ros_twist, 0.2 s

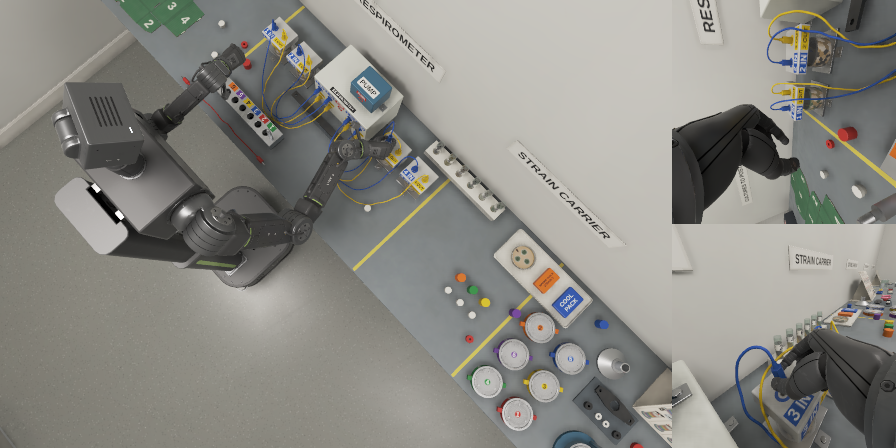R 676 -275 147, 74 15 -65, 33 -93 16, 3, tips 12 29 104, 13 52 105, 6 37 55, -9 35 49, -18 34 45. L 472 295 194, 15 69 -70, -98 21 0, 12, tips 12 -22 104, 13 -57 105, 5 -36 62, -8 -34 55, -18 -33 49. Base. Camera 216 -497 1428, 9 10 -99, 73 -68 0

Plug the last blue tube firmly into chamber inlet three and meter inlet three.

right_twist: {linear: {x: 0.007, y: 0.005, z: -0.006}, angular: {x: 0.08, y: -0.01, z: 0.00}}
right_gripper: {position: 0.000}
right_thumb: {thumb_x: 0.000, thumb_y: 0.000, thumb_z: 0.000}
right_index: {index_x: 0.000, index_y: 0.000, index_z: 0.000}
right_middle: {middle_x: 0.000, middle_y: 0.000, middle_z: 0.000}
right_ring: {ring_x: 0.000, ring_y: 0.000, ring_z: 0.000}
right_little: {little_x: 0.000, little_y: 0.000, little_z: 0.000}
left_twist: {linear: {x: 0.000, y: 0.000, z: 0.000}, angular: {x: 0.00, y: 0.00, z: 0.00}}
left_gripper: {position: 0.012}
left_thumb: {thumb_x: 0.000, thumb_y: 0.000, thumb_z: 0.000}
left_index: {index_x: 0.000, index_y: 0.000, index_z: 0.000}
left_middle: {middle_x: 0.000, middle_y: 0.000, middle_z: 0.000}
left_ring: {ring_x: 0.000, ring_y: 0.000, ring_z: 0.000}
left_little: {little_x: 0.000, little_y: 0.000, little_z: 0.000}
cmd_vel: {linear: {x: 0.000, y: 0.000}, angular: {z: 0.00}}
